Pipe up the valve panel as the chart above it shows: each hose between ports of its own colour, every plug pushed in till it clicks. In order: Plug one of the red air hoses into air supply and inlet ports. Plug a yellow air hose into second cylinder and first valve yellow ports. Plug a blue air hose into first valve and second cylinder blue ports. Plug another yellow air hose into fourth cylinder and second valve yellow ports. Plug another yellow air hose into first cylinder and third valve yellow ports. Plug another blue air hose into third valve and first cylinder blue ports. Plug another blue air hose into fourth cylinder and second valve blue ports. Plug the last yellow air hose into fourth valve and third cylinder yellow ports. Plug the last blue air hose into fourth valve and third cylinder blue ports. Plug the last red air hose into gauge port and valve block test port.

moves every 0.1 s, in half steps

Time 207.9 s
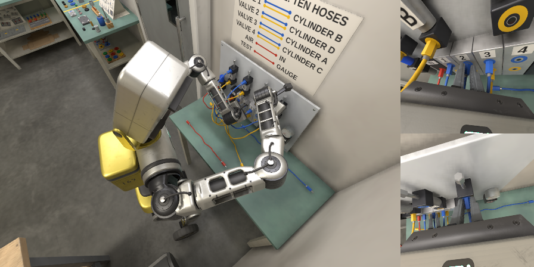C557 R582672393552577537559499419014e545627301 L554711430544551574548556433013e490642434

R504494499
R504494499
hold
hold
R500500500500500500500
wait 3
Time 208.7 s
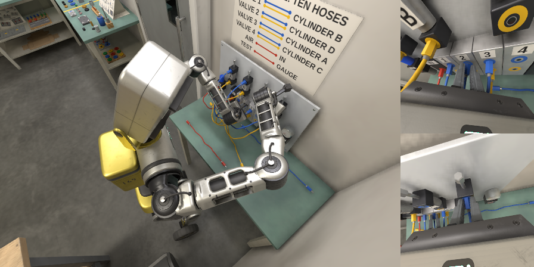C557 R582672393552576538559500420014e545626300 L554711430544551574548556433013e490642434

R499500498500500500510
R499500498500500500506
hold
hold
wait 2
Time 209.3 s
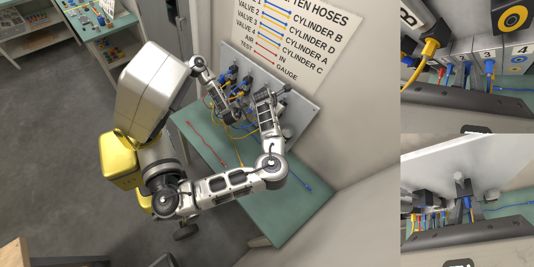C557 R582672393552576538559500420020e545626300 L554711430544551574548556433013e490642434

R499496496509502489500
R497494492517502478500
R494494492518500477500
R492498496514500482500
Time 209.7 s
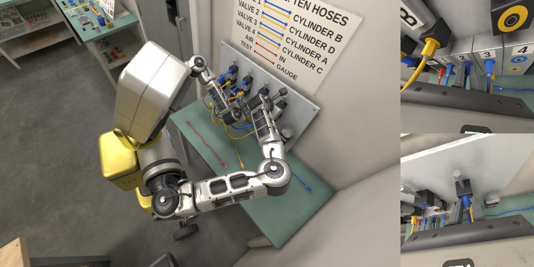C557 R581671392561565545559500419020e546626295 L554711430544551574548556433013e490642434

R496500498507500490500
hold
R500500500
hold
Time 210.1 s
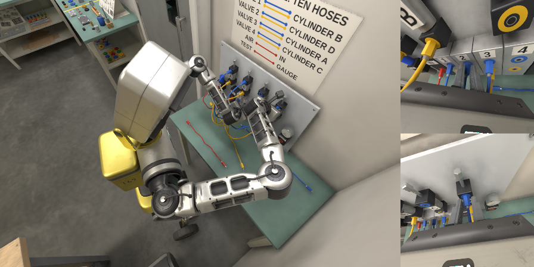C557 R581671391564561547559500419020e547627294 L554711430544551574548556433013e490642434

R499500498500500500480
hold
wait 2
R502500499
R504500502
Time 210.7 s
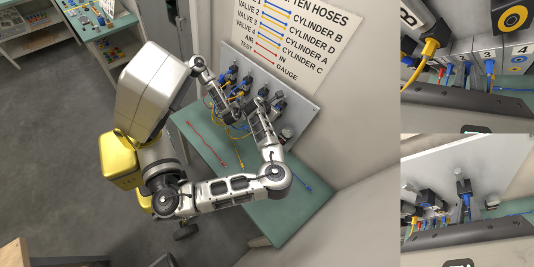C557 R581671391564561547559500419014e547627294 L554711430544551574548556433013e490642434

R507500503
R508500504
hold
hold
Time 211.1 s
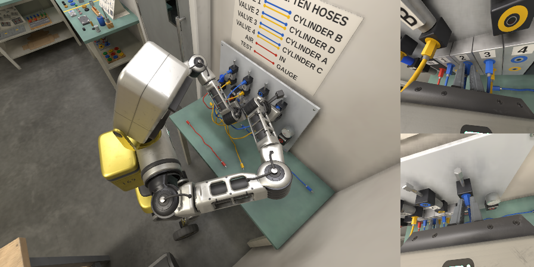C557 R581671391564561547559500419014e547627295 L554711430544551574548556433013e490642434

R516498508
R527498513
R533496516
R536496516
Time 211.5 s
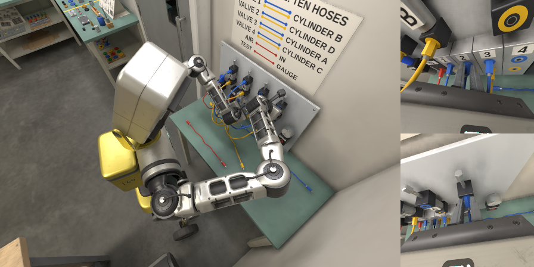C557 R582671393562563546559501420014e547627296 L554711430544551574548556433013e490642434

hold
hold
R518498504
R510498500
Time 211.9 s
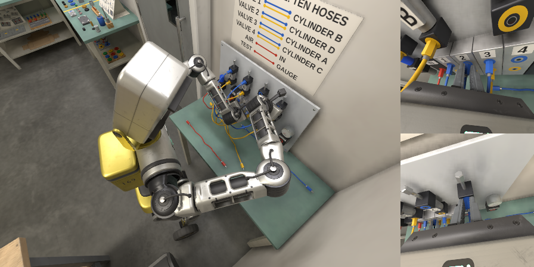C557 R582671393563562546559500419012e547627296 L554711430544551574548556433013e490642434

R507498500
hold
hold
R512498503
R517498507
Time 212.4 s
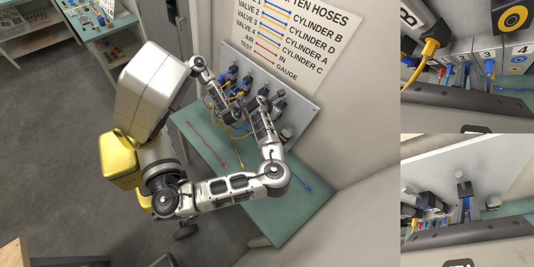C557 R582671393563562547559500419012e547627296 L554711430544551574548556433013e490642434

R521498509
R525498511
R528498512
hold
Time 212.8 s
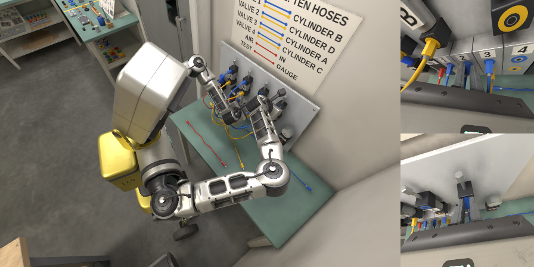C557 R582671393563563546559500419013e546627296 L553711430544551574548556433013e490642434

hold
R528498512507502490500
R528500512511502485500
R527502510513502481500
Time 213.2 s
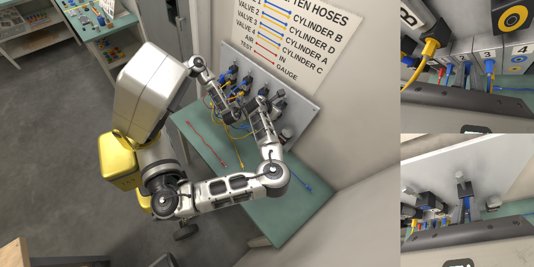C557 R582671393565560548559500419013e547628296 L553711430544551574548556433013e490642434

R527502510513500483500
R527504510509500489500
hold
hold
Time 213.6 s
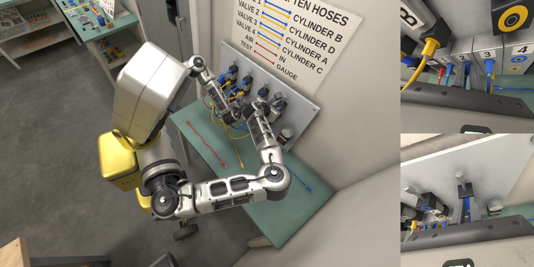C557 R582671393568553551560501420013e547630295 L553711430544551574548556433013e490642434

R527504510506502491500
R527506510510502486500
R527506510510502486500e501512504
R525508511510502486500
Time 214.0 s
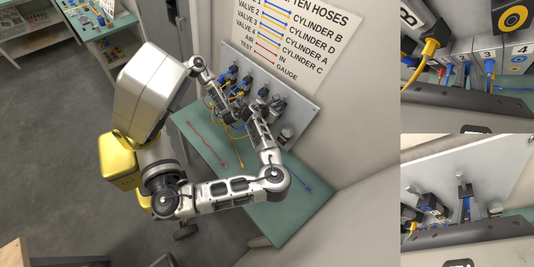C557 R582671393571547553559500420013e548631294 L553711430544551574548556433013e490642434

hold
hold
hold
R525506511498502504500
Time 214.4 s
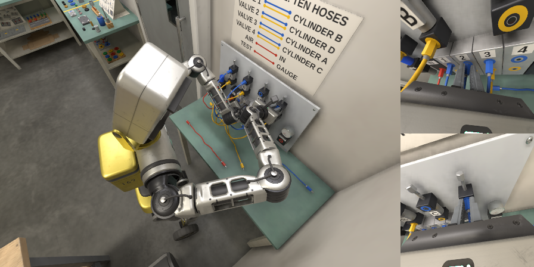C557 R582671393572544553559500419012e548632294 L553711430544551574548556433013e490642434

R524504510493502510500
R524504510491500511500
R524502510490500514500
R524500510490502514500
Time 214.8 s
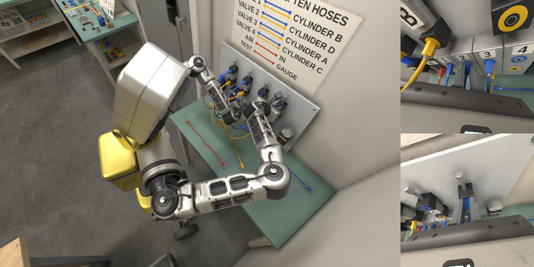C557 R583671393567556550560501420013e547628295 L553711430544551574548556433013e490642434

R521498509491502511500
R523498508489500513500
R524496510489500513500
R523496511495502506500
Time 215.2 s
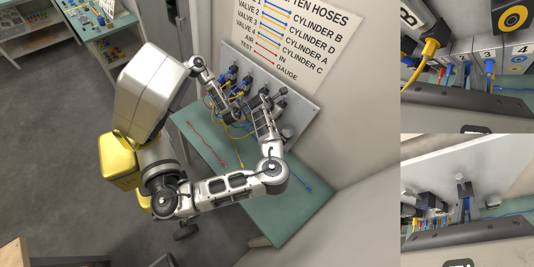C557 R582671393560567544559500420013e546626298 L553711430544551574548556433013e490642434

hold
hold
R515498504
R508500497
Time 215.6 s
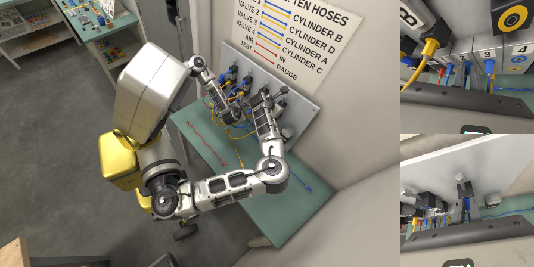C557 R582671393559568544559500419013e546625298 L553711430544551574548556433013e490642434

R505500497
hold
hold
L500500500500500500512
hold
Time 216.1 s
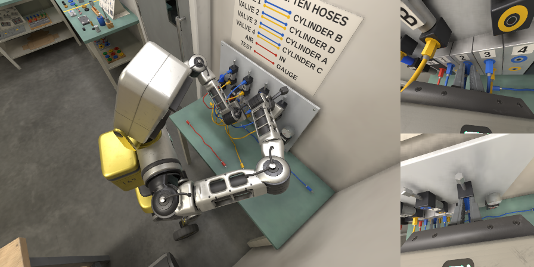C557 R582671393560567544559501419012e546625297 L553711430544551574548556433024e490642434

hold
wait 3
L503502500500500500475
L504502502
L503500500
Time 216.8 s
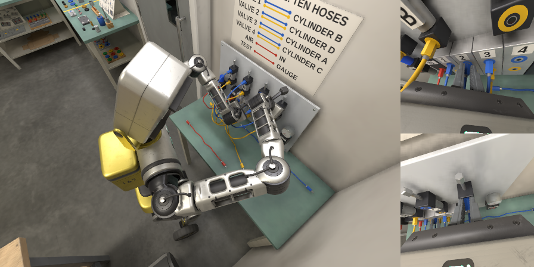C557 R582671393560567544559501419012e546626297 L554711430544551574548556433013e490642434

hold
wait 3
L508500504
L510500507500500500500
L514500510
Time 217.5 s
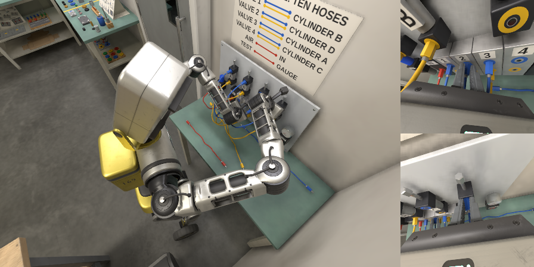C557 R582671393560567545559501419012e546626297 L554711431543552574548556433013e490642434

L514498512
hold
L513500511
L509500506
L507500503
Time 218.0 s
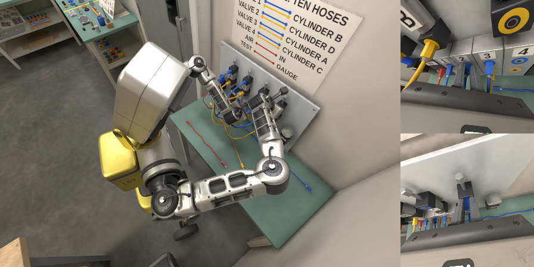C557 R582671393560567545559501419012e546626297 L554711431543552574548556433013e490642434

L506500501
hold
hold
L502500499500500500500
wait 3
R507498495500502500512 L502500499500500500512
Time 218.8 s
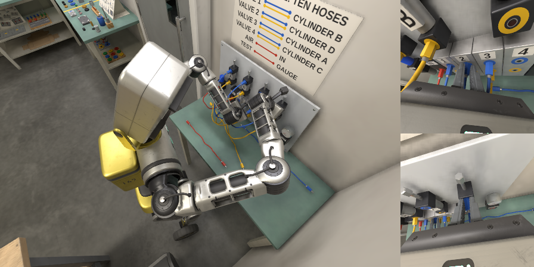C557 R582671393560567545559501419012e546626297 L554711431543552574549556433013e491642434

hold
R503500498
R501500502
R496498498 L495500496
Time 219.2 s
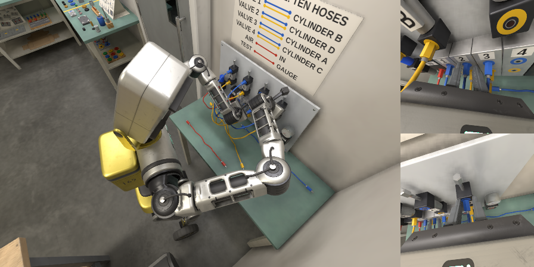C557 R583671392560567544559501419024e546625297 L554711430543551574549556433025e491642434

R482490488 L487494485
R470484479 L479486473
R465482476 L473484470
R470486479 L477488475
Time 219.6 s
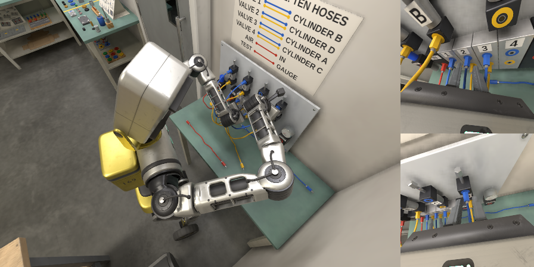C557 R577667388560567544559501419024e546623293 L549708425543552574548556433025e491641434

L488494487
hold
R500502500
hold
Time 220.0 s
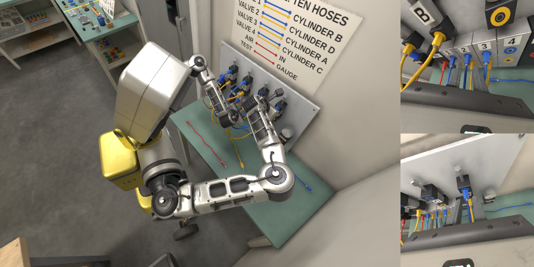C557 R576667387560567544559501419024e546622291 L548708424543552574549556433025e491641434

L500498500
R499498498 L499494498
R497498500 L499490498
R497498500 L496490498
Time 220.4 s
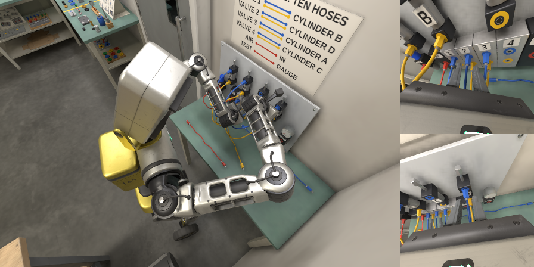C557 R575667387560567544559501419024e546622291 L548706423543552574549556433025e491640434

R497498500 L496490498
R498498497 L497490500
R498498497 L499490498
L499488498
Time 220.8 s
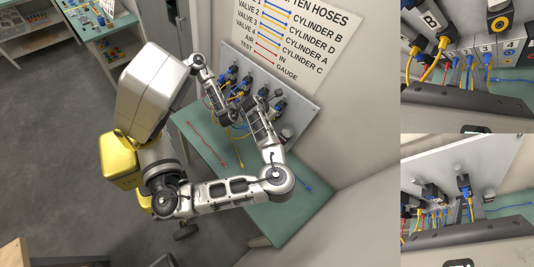C557 R575666387560567544559501419024e546622291 L548704423543552574549556433025e490639434

R497498500 L498488497
L496490498
R496498498 L497490500
L499490498
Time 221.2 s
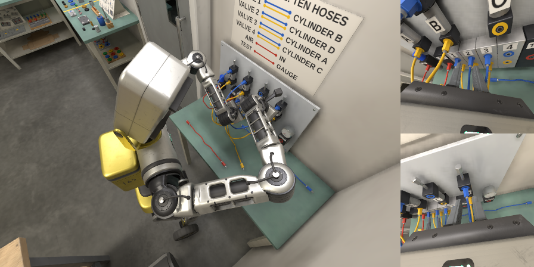C557 R574666386560567544559501419024e546622291 L547701423543552574549556433025e490637435

R499498498 L498490497
R499498498 L496488498500502500500
R496498498 L497488500
R496498498 L499488498
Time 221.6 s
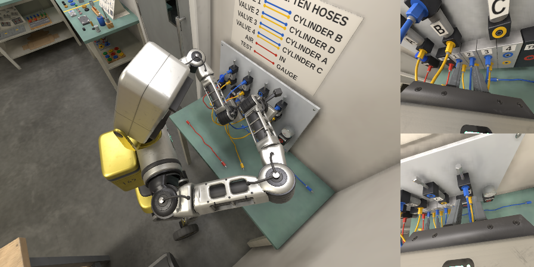C557 R573665386560567544559501419024e546621290 L546699422543552574548556433025e489636435

R497498500 L499490498
R497498500 L497490500
R497498500499498498500 L497490500
R498498497 L496490498
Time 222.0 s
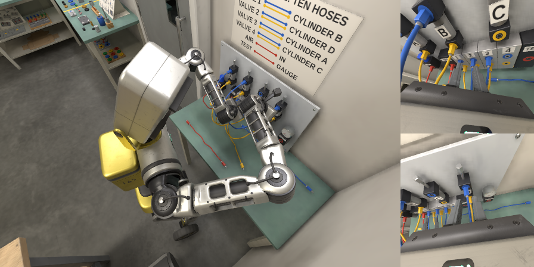C557 R573665386560567544559500419024e546621290 L546697422543552574548556433025e489634436

R498498497 L498490497
R497498500 L499488498
R497498500 L497488500
L496488498
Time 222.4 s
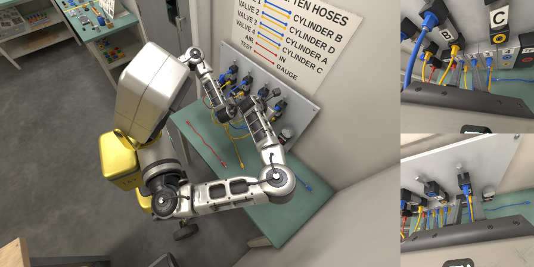C557 R572665385560566544559500419024e546621290 L545694422543552574548556433025e488633436

R496498498 L498490497
L499490498
R497498500 L499490498
R499498498 L497490500
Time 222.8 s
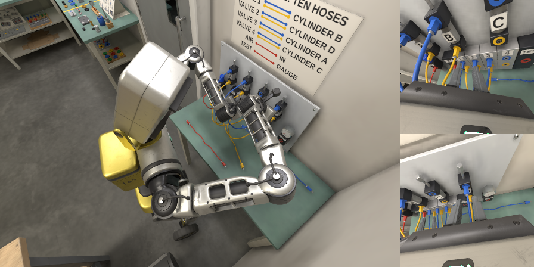C557 R572664385560566544559500419024e546620289 L545692421543552574548556433025e488632436

R498498497 L496488498
L498488497
R497498500 L498490497
R497498500 L497490500
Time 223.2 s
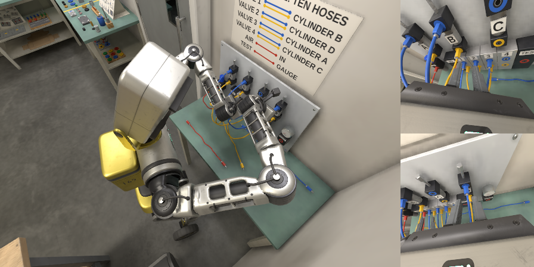C557 R571664385560566544559500419024e546620289 L544690421543552574548556433025e487630436

R496498498 L497488500
L499488498
R498500497 L499490498
R496500498 L497490500
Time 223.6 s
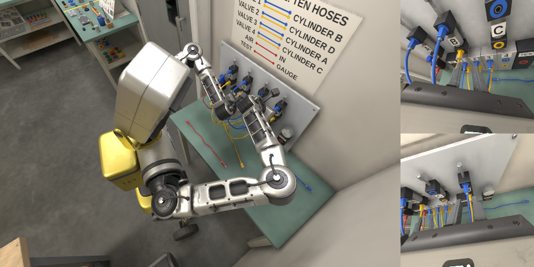C557 R571664384560567544559500419024e546620289 L544687420543552574548556433025e487629437

R497498500 L496490498
R497496500 L496490498
L499490498
R499498498 L499488498
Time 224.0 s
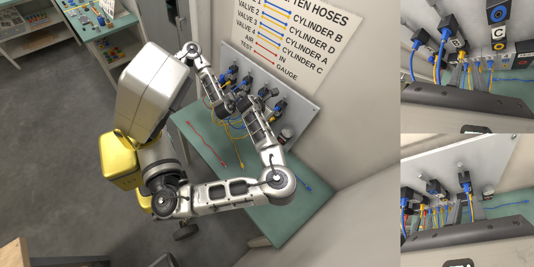C557 R570663384560567544559500419024e546620288 L543685420543552574548556433025e486628437

R498498497 L498488497
R496498498 L496488498
L497490500
R497498500 L497490500
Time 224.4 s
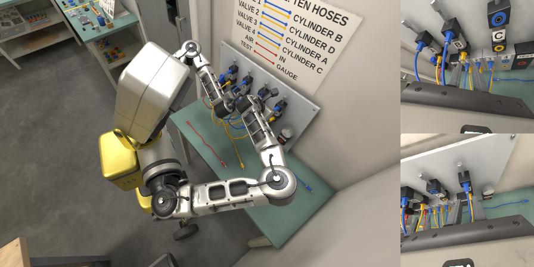C557 R570663384560566544559500419024e545619288 L542682420543552574548556433025e486626437

R496498498 L498490497
L498490497
R495498496 L495492496
R494498495 L494492495
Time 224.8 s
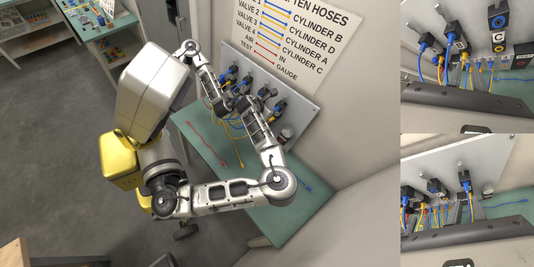C557 R568662383560566544559500419024e545619288 L541680419543552574548556433025e485625437

R494498495 L494492495
R494500495 L494492495e501488494
R492500496 L492492496e500482493
R492500496 L494494495e499486496
